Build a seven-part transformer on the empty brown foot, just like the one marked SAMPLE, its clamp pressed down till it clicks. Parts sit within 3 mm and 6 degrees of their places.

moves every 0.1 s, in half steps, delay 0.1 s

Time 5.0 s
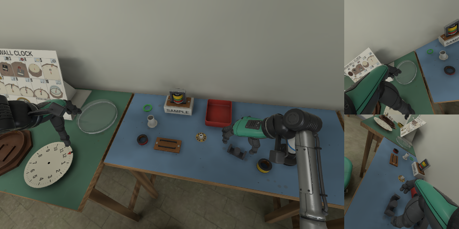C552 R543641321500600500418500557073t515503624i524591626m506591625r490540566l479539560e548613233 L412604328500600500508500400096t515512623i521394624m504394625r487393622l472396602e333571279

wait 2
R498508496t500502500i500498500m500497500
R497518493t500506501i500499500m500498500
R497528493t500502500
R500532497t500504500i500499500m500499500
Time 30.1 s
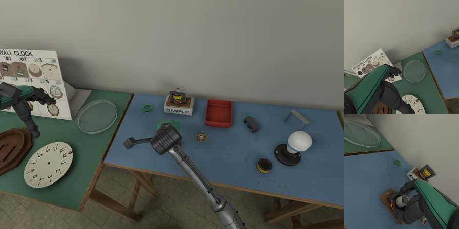C552 R480645331499600501490499599036t515521624i524573625m506572625r490542556l478541551e533627245 L400589327500600500508500400096t515512623i521394624m504394625r487393622l472396602e325565271

Rt500499500i500501500m500501500r500499500
Rt500499500i500501500r500499500
Rt500498500i500502500m500502500
R500502500t500498500i500503500m500503500
Rt500494500i500506500m500507500r500500501l500499501
Rm500507500r500498503l501498503
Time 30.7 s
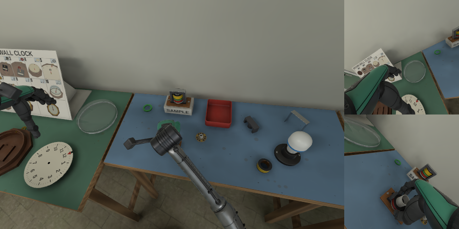C552 R480646331499600501490499599041t515518624i524575625m506574625r490542556l478541551e533627244 L400589327500600500508500400096t515512623i521394624m504394625r487393622l472396602e325565271

Rt500495500i500504500r500499506l501499505
hold
Rr500500503l500500502
Rr500500502l500500502 Li499500500m500505500r500501500
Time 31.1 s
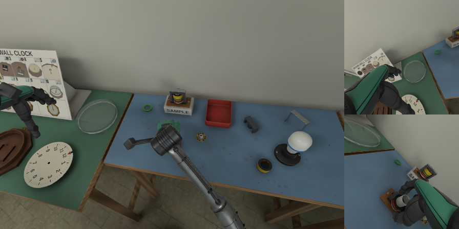C552 R480646331499600501490499599053t514513624i524581625m506581625r490540561l479540555e533627244 L400589327500600500508500400096t515512623i521394624m504394625r487393622l472396602e325565271

Rr500500502 Li497500500m500529496r500518501l500506503
Rr500500502 Li496500500m501554477r501548490l503533507
Rr500500502l500500502 Li495500500m502553460r502563461l507560489
Rr500500502 Lm502532455r502545449l507557460
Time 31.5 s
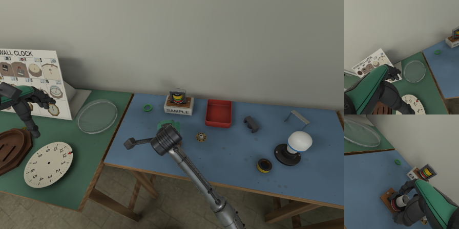C552 R480646331499600501490499599054t515512624i524581625m506581625r490540564l478540557e533627244 L400589327500600500508500400094t515512623i519394624m504412624r488404623l472399604e325565271

Lr501519459l502531454
Rl501500501 Lm500501489r501503483l500505470
Lm500501496r501500497l501499489
Lr500499495l501500496
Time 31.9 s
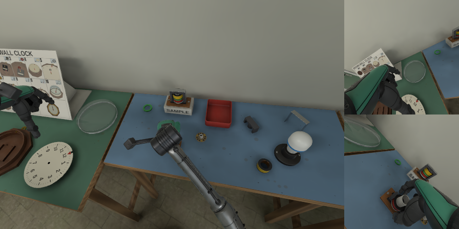C552 R480646331499600501490499599054t515512624i524581625m506581625r490540566l478539559e533627244 L400589327500600500508500400072t515512623i515395624m506456576r490460571l478461564e325565271

Ll501500497
Lr500499497
Lr500500499
hold
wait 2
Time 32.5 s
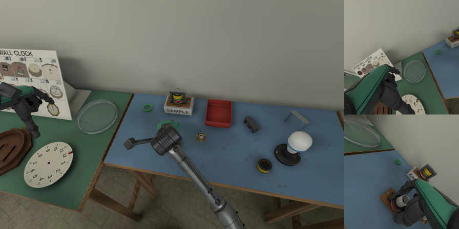C552 R480646331499600501490499599054t515512624i524581625m506581625r490540566l479539559e533627244 L400589327500600500508500400072t515512623i515395624m506457574r490460566l479461559e325565271

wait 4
R500490500 L507502507t500497501i500509502
R501478498 L517506517t500491502i500514502
R501458498 L536514533500500497500t500489501i500516497
R506442499 L551518549502500494500t500488501i500512493
R534436497 L570526567501500491500t500491498i500511486e555506547
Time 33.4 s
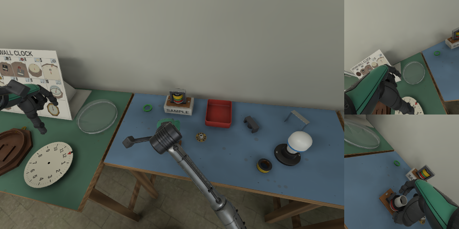C552 R480642331499600501490499599054t515512624i524581625m506581625r490540566l479539559e533626246 L403591330501600500508500400057t515504625i515409625m506457574r490460566l479461559e328566274

R567442491 L584532579501500488500t500491493
R597454488 L594534586502500487500t500489485i500503492
R614464485 L598534589503500485500t501487488i500501500
R619472484 L599536592504500483500t501483498i502513494m500500498r500500498l500500498
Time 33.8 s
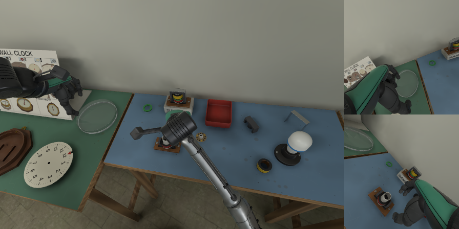C552 R489631330499600501490499600054t515512624i524581625m506581625r490540566l479539559e539622245 L417596344507600499508499400040t516493621i515420612m506457574r490460566l479461559e342568285

R622476484498500499500 L596538593504498481500t500501500i501502497m500499500r500501500l500500501e593518534
R621478485 L594542591504498481500t499501499i500501500r500501500l500500501
R618478486 L592548588506500482500t499505493i499494500m500500501r500500501
R605482486 L585570580504500483500t500501494
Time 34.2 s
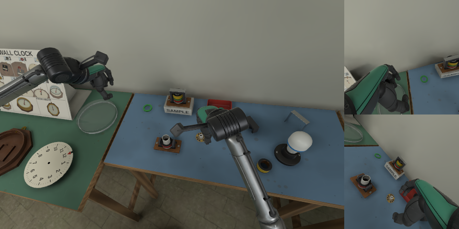C552 R514625327500600501490499600054t515512624i524581625m506581625r490540566l479539559e543619234 L437603362518598500508499400025t516482614i516426608m506456573r490460566l479461559e361572292

R589484489 L572588571504500483500i500498498
R559488493498500499500 L552610551504498483500e567550496
R532492496 L531620532505498486500e542542493
R511496498 L514612515504498488500e522540493
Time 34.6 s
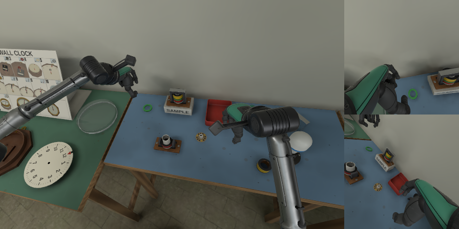C552 R536622324500600501490499600054t515512624i524581625m506581625r490540566l479539559e544618230 L455621379530595501507499400030t516484607i516422608m506456574r490460566l478461560e380580294

L505594506503500490500e510540493
L499574502e506534492
L500554500502500497500
L500530500
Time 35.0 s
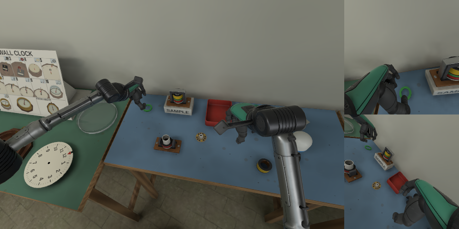C552 R537622324500600500490500600054t515512624i524581625m506581625r490540566l479539559e545618231 L457641381536593502508499400030t516484607i516421608m506456574r490460566l478461560e384588292

L498518499
hold
L500502500
L500500500
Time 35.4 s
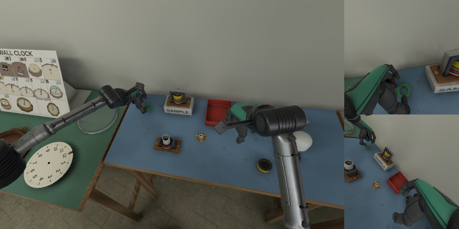C552 R537622324500600500490500600054t515512624i524581625m506581625r490540566l479539559e545618231 L457646381537593503508500400030t516484607i516421608m506456574r490460566l478461560e385590291

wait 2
L500510500
L500520500
L501532498
L500534500
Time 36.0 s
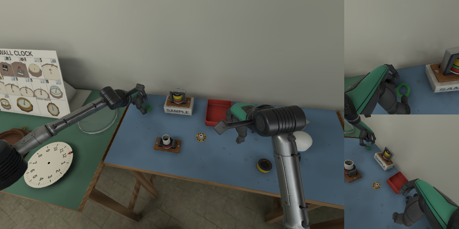C552 R537622324500600500490500600054t515512624i524581625m506581625r490540566l479539559e545618231 L457648381537593503508500400030t516484607i516421608m506456574r490460566l478461560e386591291

L502526501
L500514500
hold
L500506500
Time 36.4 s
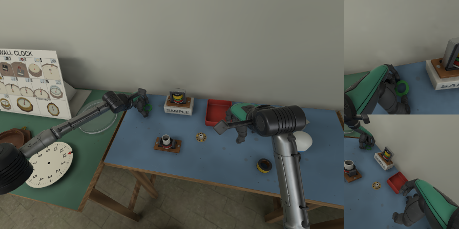C552 R537621324500600500490500600054t515512624i524581625m506581625r490540566l479539559e544618231 L457653381537593503508500400030t516484607i516421608m506456574r490460566l478461560e388593290

Lt499499499i500503500
L500506500t500494499i500505500
Lt500495499i501505500
Lt500495500i500505500
Lt500497500i500505500
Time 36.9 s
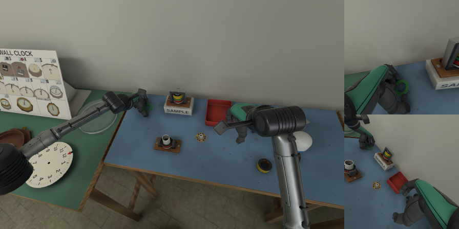C552 R537622324500600500490500600054t515512624i524581625m506581625r490540566l479539559e544618231 L457653381537593503508500400026t517482606i516424607m506456574r490460566l478461560e388593290

Lt500501500i500501500
Lt500498499i501503499m500500498r500500498l500500498
Lm500500497r500500497l501500497
Lt499497500m500500497
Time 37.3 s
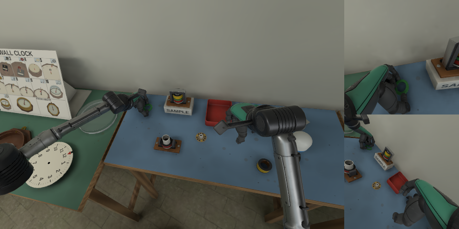C552 R537622324500600500490500600054t515512624i524581625m506581625r490540566l479539559e544618231 L457653381537593503508500400024t517480606i517426607m506456574r490460566l478461560e388593290

Li500503500m500500497r500500497l501500497
hold
Lt500496500i500504500m500500497r500499498
Lr500499498l500499499
hold
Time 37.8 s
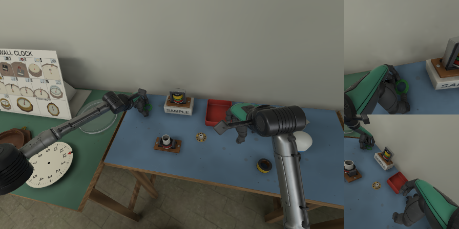C552 R537622324500600500490500600054t515512624i524581625m506581625r490540566l479539559e545618231 L457653381537593503508500400023t517480606i517426607m506456569r490460562l479461556e388593290

L500498500
L501490498
L504476491
L507466480500502500500t500495499i501505499m500499499r500499499l500500499
L517462463500506500500t500497499i500503499r500499498
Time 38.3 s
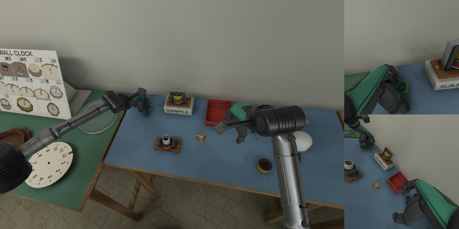C552 R537622324500600500490500600054t515512624i524581625m506581625r490540566l479539559e545618231 L458652381537593503508500400023t517479607i517427608m506456568r490459560l479460555e387592290

L526464442500510500500m500500499r500499499e457486506
L537464423498514499500t500496499i500504499e455486505
L543464408498516499500i501505499m500500499r500500499l500499499e460488504
L550462395498520499500t501495499i501505498m500500498r499499498l500499498e467490501
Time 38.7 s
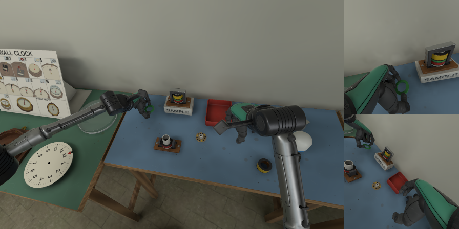C552 R537622324500600500490500600054t515512624i524581625m506581625r490540566l479539559e545618231 L463644370537593501502501400023t517479607i516427608m506456567r490458559l478460554e378590292

L554460389500522500500t501494499i501506498e477490501
L553466391500522500500m500499498r500499498e487492501
L547472399498520499500t500493498i501507498m500499498l500500499e496494502
L541480414497516500500e502494501
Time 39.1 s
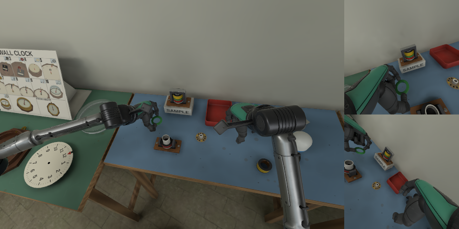C552 R537622324500600500490500600054t515512624i524581625m506581625r490540566l479539559e545618231 L473636348537593497488501401023t517479607i517427608m506456565r490457557l478459552e373588292

L533488430497512500500
L525500451
L515510469500504500500t501495498i501505498
L508514486t500497499i500503499m500500501
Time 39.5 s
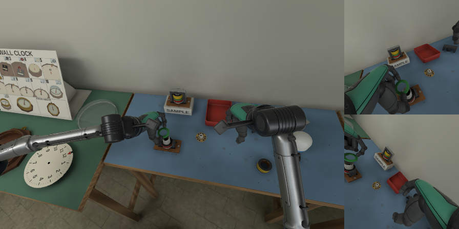C552 R537622324500600500490500600054t515512624i524581625m506581625r490540566l479539559e544618231 L480634334537593493480500402023t516479607i517427608m506455563r490457556l478459551e374588292

L501512496m500501502r500500501l501500501
Lm500501503r500501502l501500502
Ll501501502
hold
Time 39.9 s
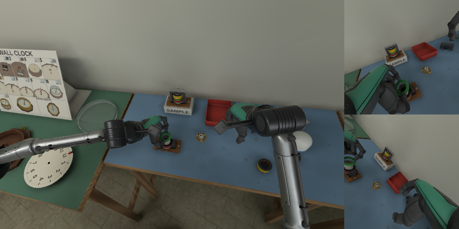C552 R537622324500600500490500600054t515512624i524581625m506581625r490540566l479539559e544618231 L481636332536593493479501402023t517479606i516427608m506456565r490458557l478459552e374589292

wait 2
L501502498503500502500
L501504498507500505500
L501504498
L501504498
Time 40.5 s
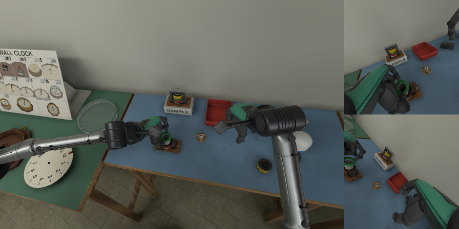C552 R537622324500600500490500600054t515512624i524581625m506581625r490540566l479539559e544618231 L481637332535593495479502402023t516479606i516427608m506456566r490458559l479460553e375589292

L500506500
L500506500
L500504500
L501504498
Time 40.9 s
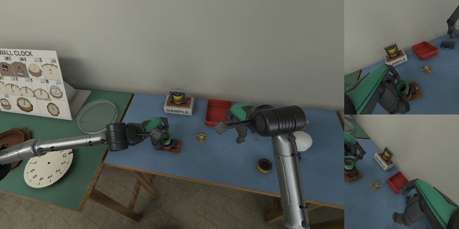C552 R537622324500600500490500600054t515512624i524581625m506581625r490540566l479539559e544618231 L481638332535594495479503402023t516479606i516427608m506456566r490458559l479460553e375590292

hold
hold
hold
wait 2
L500506500503500500500
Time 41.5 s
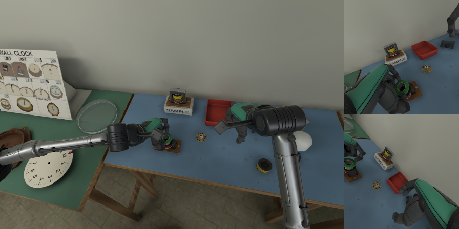C552 R537622324500600500490500600054t515512624i524581625m506581625r490540566l479539559e544618231 L481638332535594495479503402023t516479606i516427608m506456566r490458559l479460553e375590292

L500514500
L498524499502500501500
L498526499503500502500
L500522500e503504500
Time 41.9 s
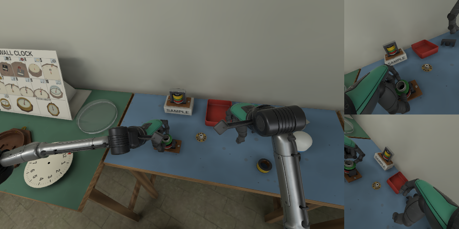C552 R537622324500600500490500600054t515512624i524581625m506581625r490540566l479539559e544618231 L481642332534594497479504402023t516479606i516427608m506456566r490458559l479460553e375591291

L500512500t500498500m500500501r500500501
L500506500t500499500i500501500m500500501r500500501
Lt500501500i500499500m500500501r500500499
L500502500t500502500i500498500r500500499
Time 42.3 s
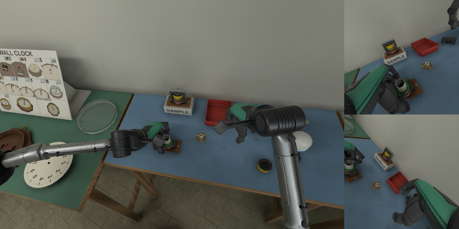C552 R537622324500600500490500600054t515512624i524581625m506581625r490540566l479539559e545618231 L481644332534594498479505402023t516479607i516427608m506456567r490458559l479460553e376592291

Lt499503500i499497500
Lt499503500i499497500
Lt499504501i499496501m500500501r500500501l500500501
Lt500503501m500501504r500500502l500501503
